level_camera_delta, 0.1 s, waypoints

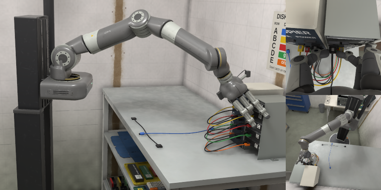R 448 435 1418, 57 81 14, 28 -3 -96, 18, tips 0 -24 159, 30 105 172, 0 17 159, -30 95 176. Base. Camera 613, 1 26 97, 100 -5 0

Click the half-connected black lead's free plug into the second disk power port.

R493501498487499489504t500500500i500502499m500504502r500502499 B500500500
